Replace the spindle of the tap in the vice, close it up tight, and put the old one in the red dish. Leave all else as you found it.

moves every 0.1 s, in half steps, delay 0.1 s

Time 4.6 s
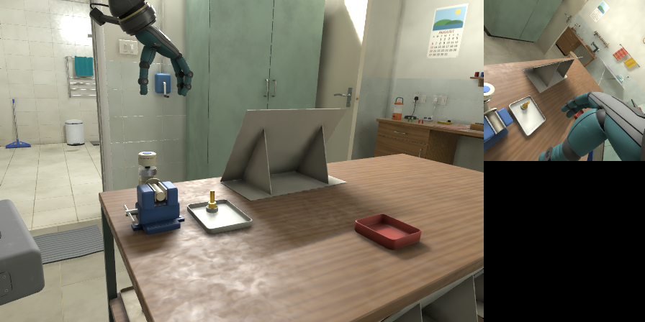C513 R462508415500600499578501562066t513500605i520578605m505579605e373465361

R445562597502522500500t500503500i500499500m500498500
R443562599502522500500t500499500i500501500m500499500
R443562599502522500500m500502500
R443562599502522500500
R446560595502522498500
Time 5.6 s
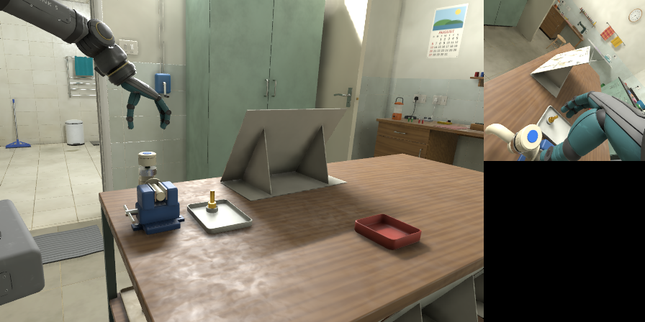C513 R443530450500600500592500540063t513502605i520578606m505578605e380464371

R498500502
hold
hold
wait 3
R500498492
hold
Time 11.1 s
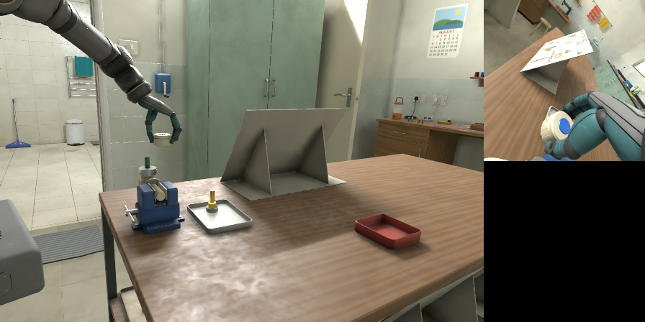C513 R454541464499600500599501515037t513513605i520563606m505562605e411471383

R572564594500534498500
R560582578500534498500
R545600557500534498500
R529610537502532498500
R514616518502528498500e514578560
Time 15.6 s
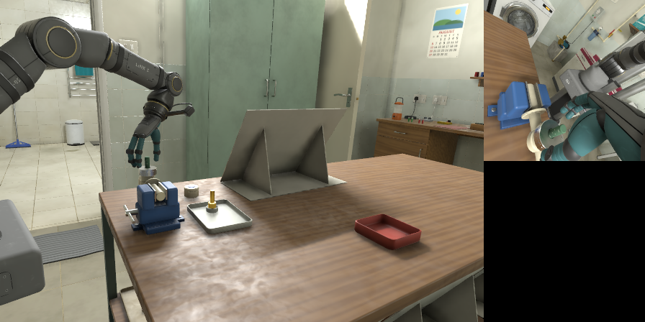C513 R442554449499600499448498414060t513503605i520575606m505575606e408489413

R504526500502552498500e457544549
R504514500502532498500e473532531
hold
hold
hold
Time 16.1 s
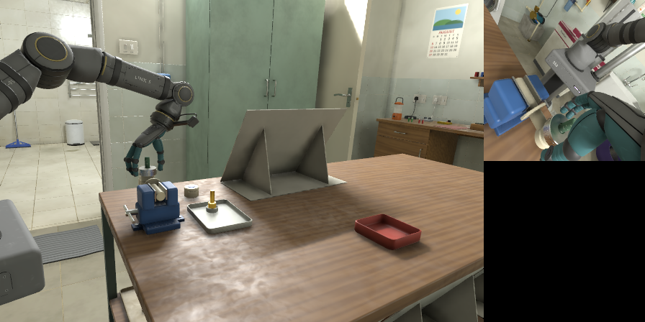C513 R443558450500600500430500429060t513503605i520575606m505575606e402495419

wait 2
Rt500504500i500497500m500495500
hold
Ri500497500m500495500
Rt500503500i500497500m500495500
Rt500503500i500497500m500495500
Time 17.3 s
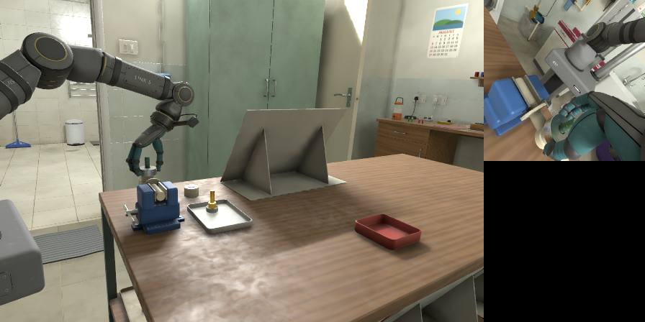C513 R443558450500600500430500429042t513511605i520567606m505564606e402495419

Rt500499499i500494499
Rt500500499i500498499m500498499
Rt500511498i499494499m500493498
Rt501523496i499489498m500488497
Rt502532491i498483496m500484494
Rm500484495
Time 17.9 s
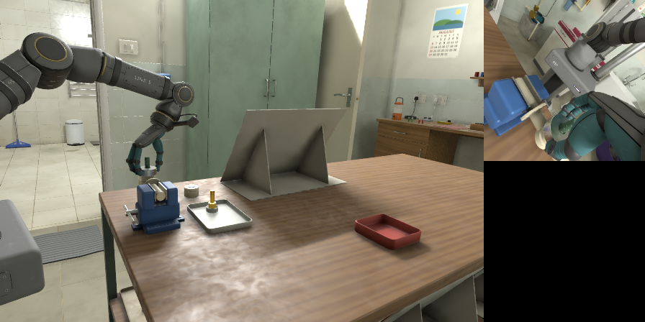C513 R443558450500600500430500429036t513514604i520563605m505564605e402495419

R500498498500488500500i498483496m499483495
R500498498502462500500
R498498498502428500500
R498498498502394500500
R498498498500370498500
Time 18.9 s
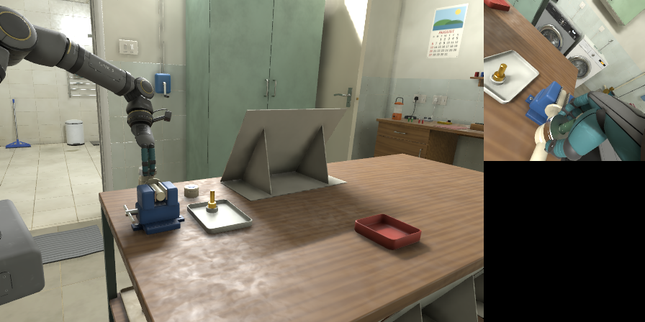C513 R443558450500600500560500420036t513513604i521561605m504562605e385481411

R498498496500350500500
R498498496500350500500t501532490m501486495
R498498496500352500500
R498500496500352500500
R496500496500362500500
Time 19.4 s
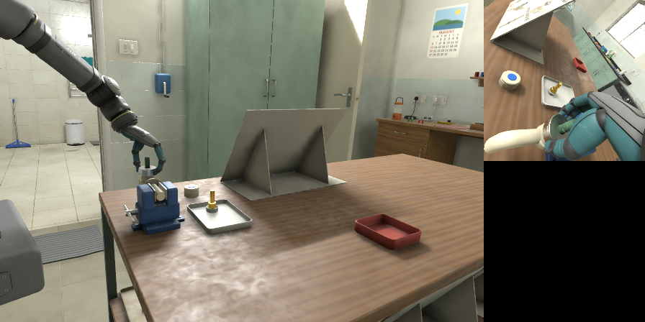C513 R443558450500600500599500511036t514513604i521561605m505562605e384468390

R496500494502384500500
R496500494502406500500
R498500494502422500500
R498500494500430500500
R500500494500438500500
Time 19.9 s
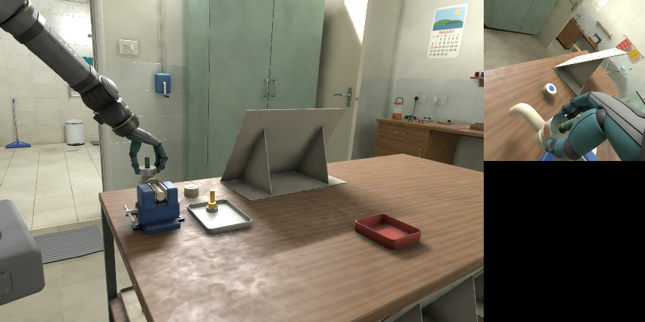C513 R443558450499600500576501564036t513515604i521562605m505564605e390465378

R500500492500446500500
R502500492502452500500
R502500492502454500500
R502500494502454500500
R502500494500450500500
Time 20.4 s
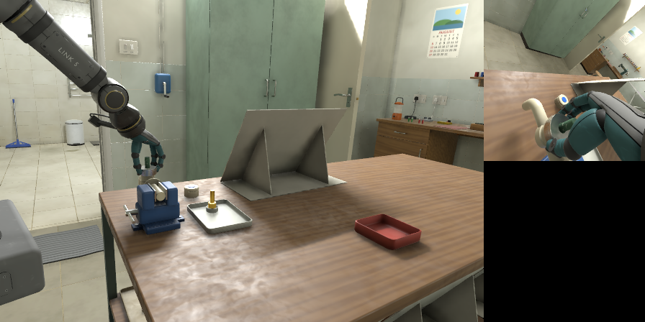C513 R443558450500600500546500589036t513515604i521563605m505564605e392465376

R500500494500430500500
R500500496502404500500e543512525
R502498496502382502500
R502498496502366502500t502529491i497482495m500483494
R502498496502358502500
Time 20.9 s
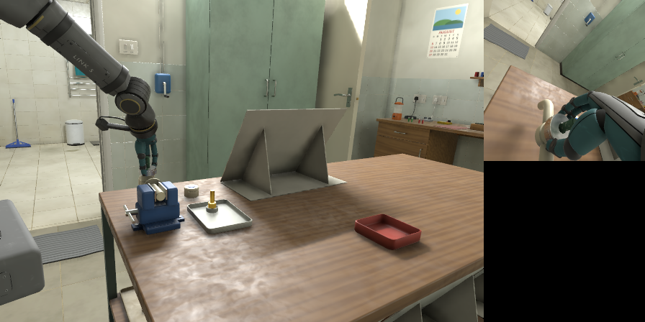C513 R443558450501600499486501599036t513515604i521563605m505564605e400467381

R502498496502354502500
R502498496502352502500
R502498496500352502500
R502500496500352502500
R502498496500352502500
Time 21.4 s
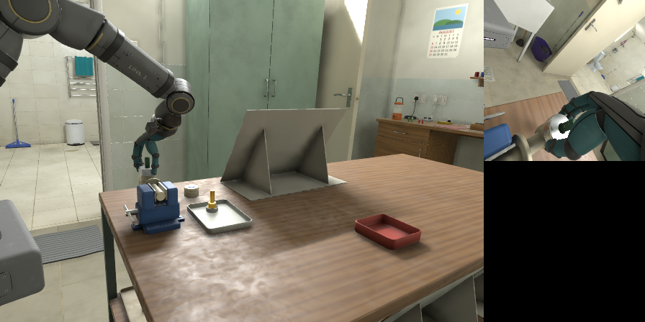C513 R443558450501600500408501538036t514514604i520562605m505563605e415478394

R502498496500352500500
R502498496498352500500
R502498498498366500500e497548558
R502498498498386500500
R500498498498404500500
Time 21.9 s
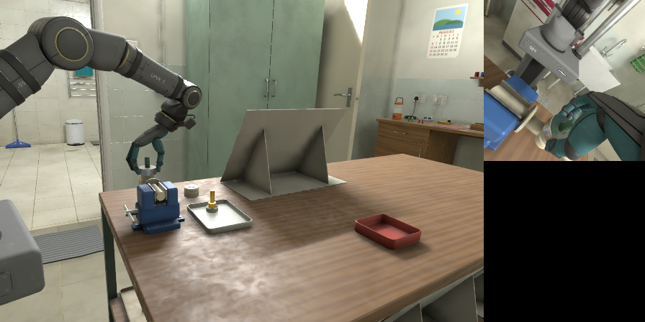C513 R443558450500600500416501445036t513514604i520562605m505563605e419488406

R500500498500416500500e504514510
R500498498500442500500
hold
R500498498500488500500
hold
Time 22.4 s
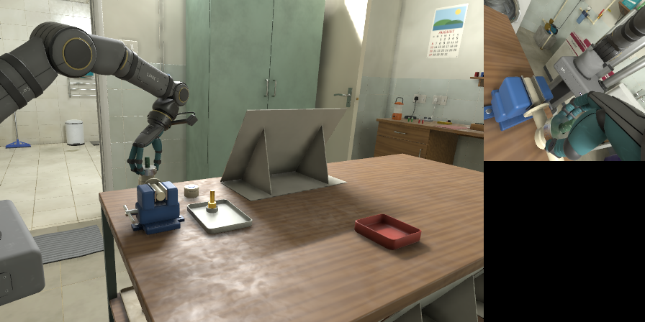C513 R443558450500600500443500418036t514514604i520562605m505563605e419490406

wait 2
Rt500516497i499491498m500492498
Rt500499500i500499500m500499500
Ri500501500m500501500
Rt500499500i500502500m500501500
Rt500499500i500502500m500502500
Rt500498500i500502500m500502500
Rt500492500i500508500m500508500
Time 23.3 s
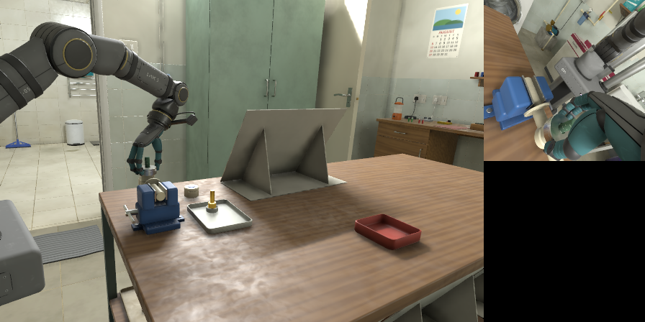C513 R443558450500600500443500418042t514511605i521566605m505567606e419490407

Rt499494500
Rt499496500i499505500m500504500
hold
R500500496500514500500
R500500496500540500500t500501500
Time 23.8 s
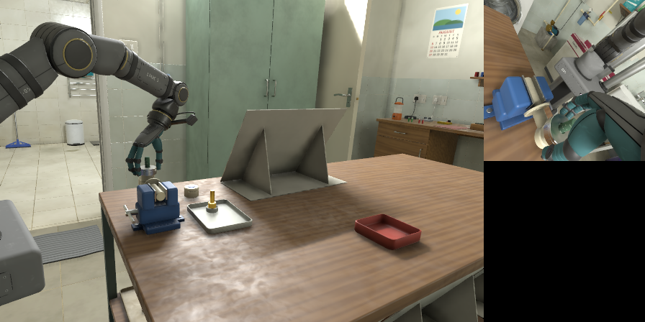C513 R443558450500600500440500420054t513506605i520572605m505572606e419490406

R500500496500576500500
R500498496500608500500
R500498496500632500500
R500498498502642502500
R500498498502648502500
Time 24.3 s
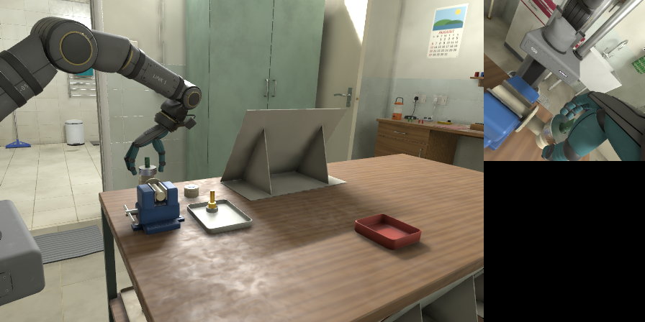C513 R443558450501600500403501477053t513507605i520572605m505572606e422486400

R500496498502648502500
R500496498502650502500
R500498496502650502500
R500498496502650500500
R502498496500650500500
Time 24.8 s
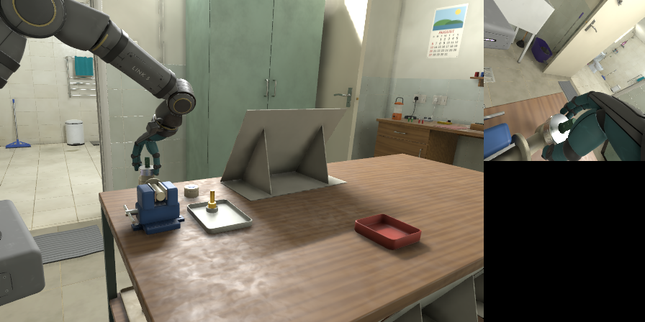C513 R443558450500600500439500579053t513507605i520572605m505572606e413473386

R502498496500648500500
R500498494500648500500
R500498492502632500500
R500498494502602500500
R500498496502574498500
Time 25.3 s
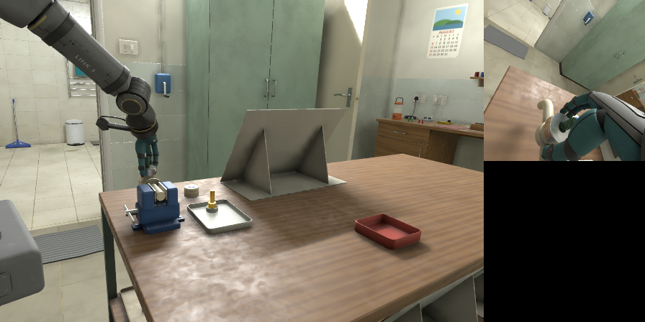C513 R443558450499600500525501597053t513507605i520572605m505572606e397465377

R500498498500558498500
R500498498500550498500
R500498498500550500500
R500500498502548500500
R500498498502548500500
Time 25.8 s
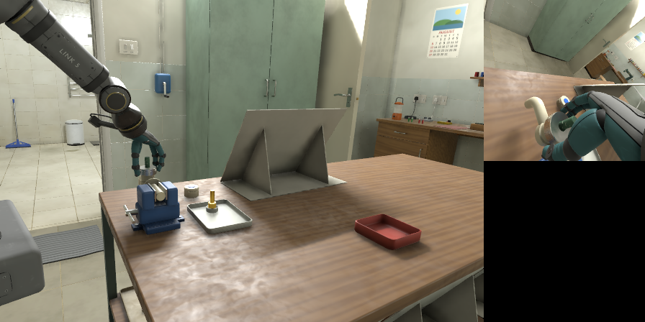C513 R443558450500600499555501584053t513507605i520572605m505572606e393465375

R500498498502548500500
R502498498502548500500
R504498498502548498500
R504498498500548498500
R504496498500558498500e489502524
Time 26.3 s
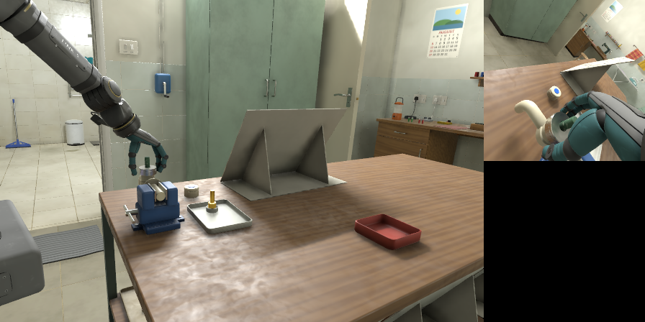C513 R443558450499600500579501562053t513507605i520572605m505572606e391465377

R502496498500586498500
R502496500500616498500
R502496498500636498500
R500498498500646498500
R496498496500648498500
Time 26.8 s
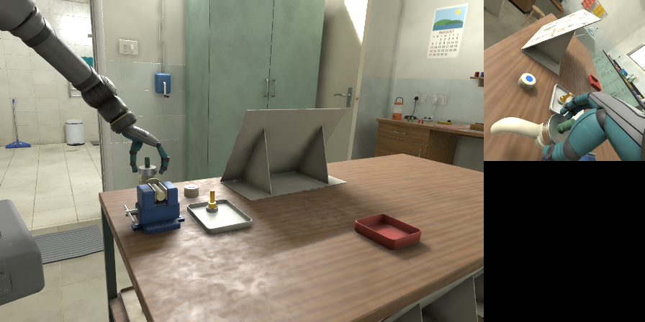C513 R444557450499600500600501490053t513507605i520572605m505572606e389468389

R494500498500648498500
R494502498500648500500
R496502498500648502500
R498502498500648502500
R498502498500648502500
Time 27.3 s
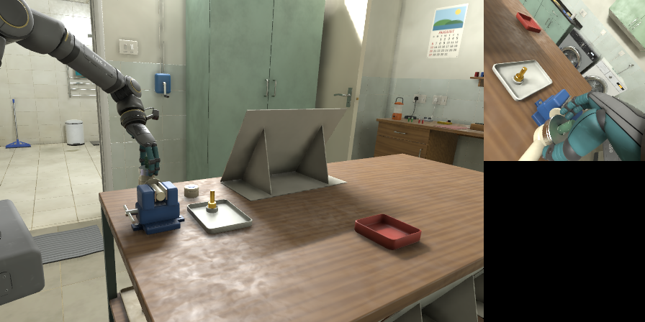C513 R443557450501600501542500409053t513507605i520572605m505572606e393480409

R498502498500648502500
R498500498500642504500
R498500498500624504500
R500500498502606504500e538534515
R500502496502594504500e503540528
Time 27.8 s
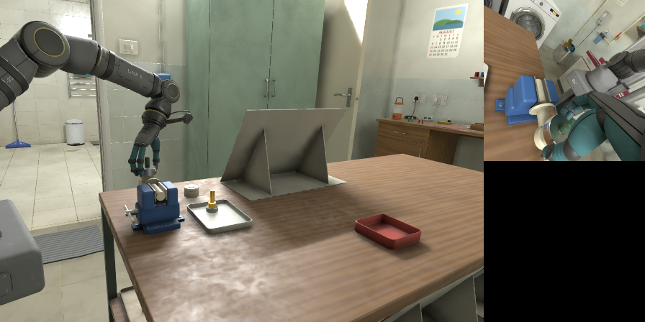C513 R443558450501600499452500413053t513507605i520572605m505572606e403491416

R500500498502568502500e483540532
R500498500502540500500
hold
hold
hold
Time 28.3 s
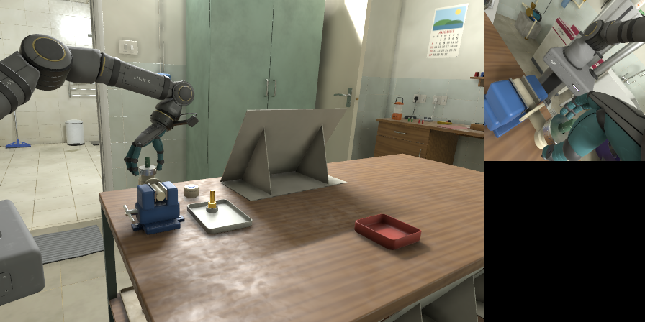C513 R443558450500600500427500431053t513507605i520572605m505572606e401496420

hold
Rt500504500i500496500m500496500
Rt500505500i500495500m500495500
Rm500495500
Rt500504500i500495500m500495500
Rt500504500i500495500m500494500
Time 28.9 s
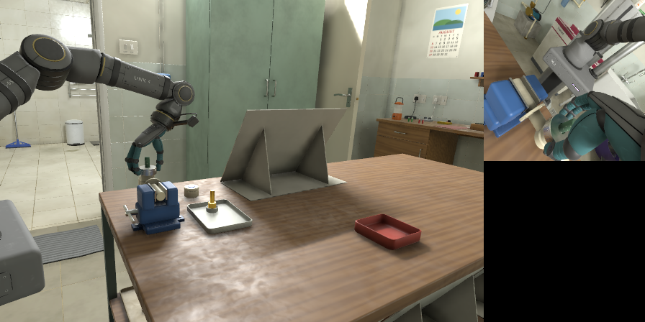C513 R443558450500600500427500431042t513511605i520566605m505566606e401496420

Rt500504500i500495500m500494500
Rt500499500i500495500m500499500
Rt500508499i500496499m500496498
Rt501520496i499491498m500490497
Rt502531491i499486497m499485495
R500498498500492500500t503531491i499486497
R500498496500468500500t503532490i498484496m499484494
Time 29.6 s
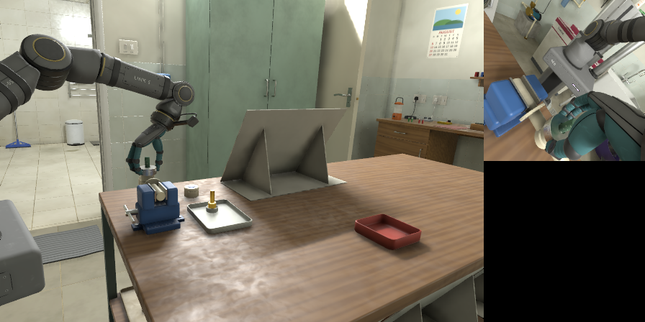C513 R443558450500600500429500430036t513514604i520563605m504563605e401496420

R500498496500436500500i498484496
R500498496500400500500
R500498496500376500500m501484495
R500498496500360500500
R500498496500354500500
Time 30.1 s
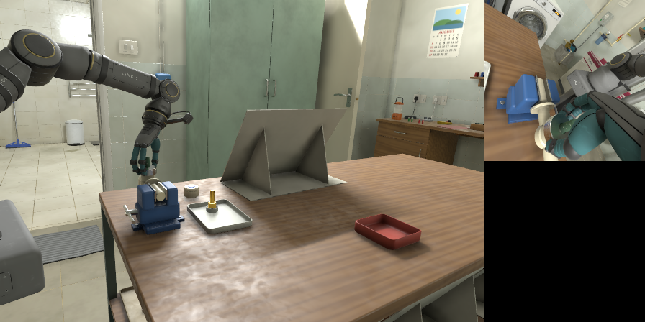C513 R443558450500600501485501401036t513514604i520563605m505563605e392492420

R500498496498352500500
R500498496498352498500
R500498496498352498500
R500498496500352498500
R500498496500352500500
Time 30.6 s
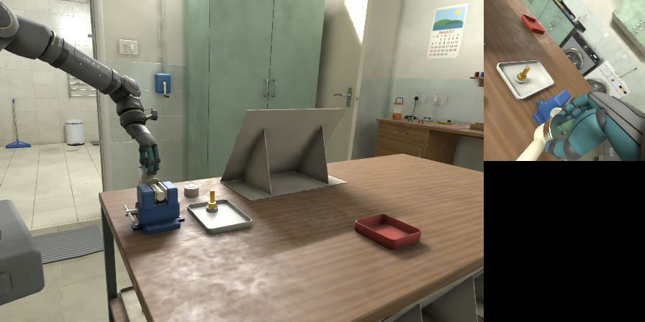C513 R443558450500600500584500445036t514513605i520562605m505562605e381477405

R500498496500352500500
R498498496500352500500
R498498496500358500500
R498498496502376500500
R496500496502396500500
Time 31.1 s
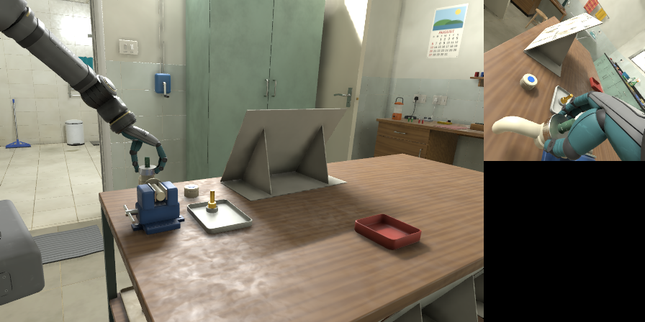C513 R443558450500600499595501531036t515513605i520562605m505562605e386466383

R496500494502410500500
R498500494502424500500
R500498494502436500500
R500498494500446500500t500530491i498483496
R500500494500452500500
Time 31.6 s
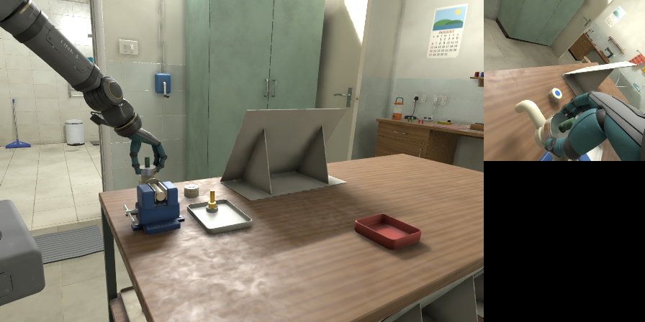C513 R443557450500600499563501578036t514515604i521564605m505564605e390464376

R500500494500454500500
R500500496502454500500
R500500496502446502500
R500500496502428502500
R500498496502408502500e539510529
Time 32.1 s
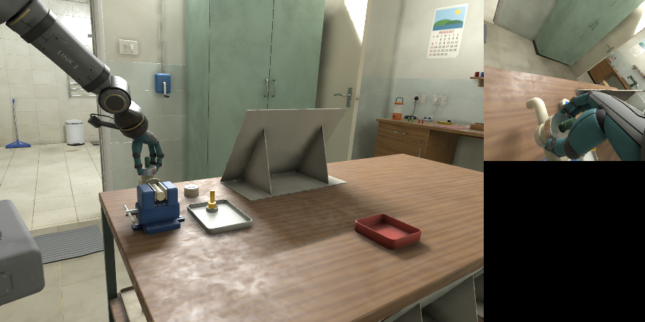C513 R443557450501600499534501594036t514516604i521564605m505564605e393465377

R500498496502386502500
R502498496502370502500
R502498496502360504500
R502498496502356504500
R502498496502354504500
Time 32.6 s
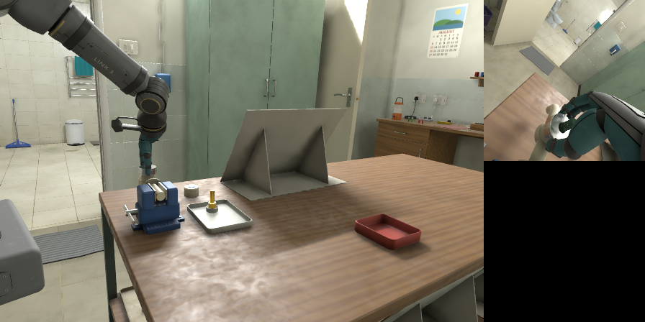C513 R443557450501600500448501586036t513515605i521563605m505564605e405470387

R502498496500352502500
R500498496500352502500
R500498496500354502500
R500498496498354502500
R500498496498354502500e512562566
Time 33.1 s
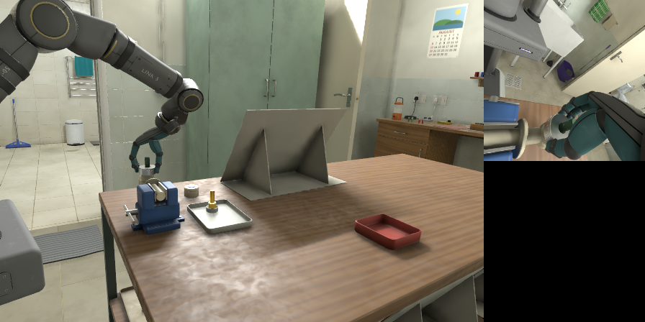C513 R443557450501600501400501499036t512514605i521563605m505563605e417483401

R500498496498368500500t503531490i497484496
R500498498498388500500
R500498498500406500500e493520524
R500500496500420500500e510514504
R500498496500446500500
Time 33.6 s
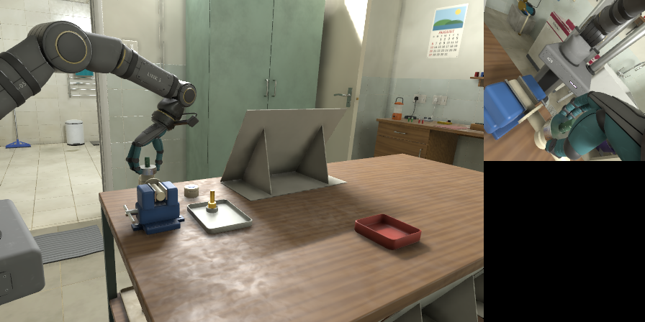C513 R443557450500600500431500428036t513514605i520563605m505563605e417489408

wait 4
Rt503530491m500485495
Rt501515497i499493499m500493498
Rt500499500i500501500m500500501
Rm500501500
Rt500499500i500502500m500502500
